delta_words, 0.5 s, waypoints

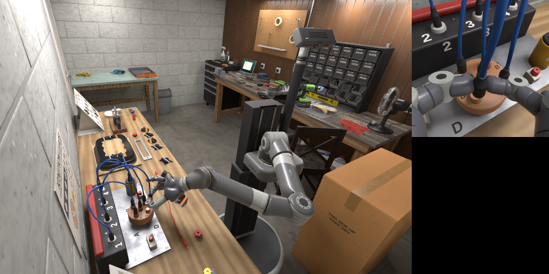R -217 718 692, -87 48 1, 1 0 100, 10, tips 0 -18 156, 30 94 177, 0 15 159, -30 97 176. Base. Camera 867, 3 49 87, 100 -5 0

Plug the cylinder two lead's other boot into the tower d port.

R left 11 down 16 near 3 tipaway 1 cw 4 tipleft 2 close 10t500515491m500474484r500499500 B500500500
